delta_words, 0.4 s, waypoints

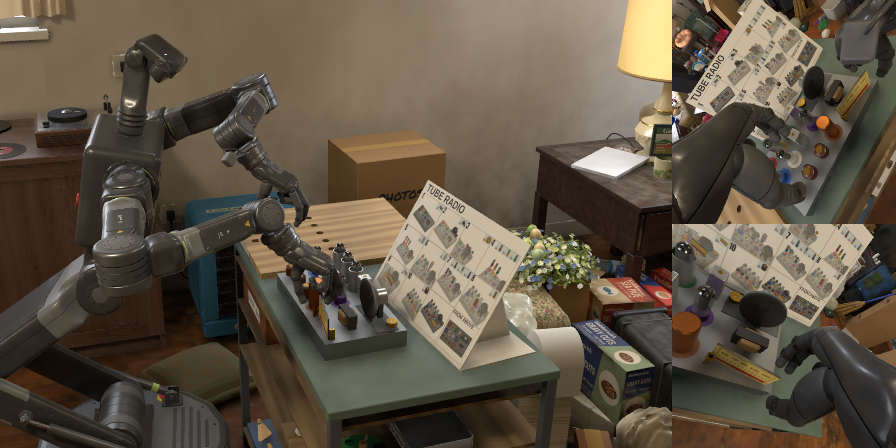R -38 868 1645, 1 100 -1, 99 -1 12, 35, tips 15 22 124, 23 72 125, 6 72 126, -10 40 66, -22 39 59. L -118 773 1842, 2 100 1, -98 2 20, 60, tips 15 -9 124, 24 -84 125, 7 -84 125, -10 -40 66, -21 -40 59. Base. Camera 1006, 0 39 92, 100 -1 0

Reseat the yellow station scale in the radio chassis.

R right 20 down 20 away 39 ccw 4 tipleft 1 open 1t500500500i500500500m500500500r500500500l500500500 L right 0 open 1t500500500i500500500m500499500r500500500l500500500 B500500500
